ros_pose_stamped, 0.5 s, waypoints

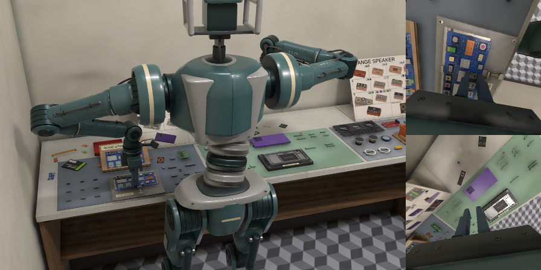R 401 -329 241, 1 1 -100, -49 -87 -1, 15. L 219 252 28, 0 0 -100, -100 0 0, 17. Base. Camera -1133 382 953, 84 -24 -48, -27 -96 1
right_pose: {position: {x: 0.4012, y: -0.3285, z: 0.2412}, orientation: {x: -0.967, y: 0.256, z: -0.003, w: 0.004}}
right_gripper: {position: 0.0148}
left_pose: {position: {x: 0.2191, y: 0.2522, z: 0.0282}, orientation: {x: 0.707, y: -0.707, z: -0.002, w: 0.001}}
left_gripper: {position: 0.0170}
base: {forward: 0.0000, left: 0.0000, turn_left: 0.000}

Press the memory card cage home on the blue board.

right_pose: {position: {x: 0.4014, y: -0.3284, z: 0.2409}, orientation: {x: -0.965, y: 0.262, z: -0.002, w: 0.003}}
left_pose: {position: {x: 0.2192, y: 0.2523, z: 0.0255}, orientation: {x: 0.707, y: -0.707, z: -0.002, w: 0.001}}
left_gripper: {position: 0.0121}
base: {forward: -0.0002, left: -0.0001, turn_left: 0.000}
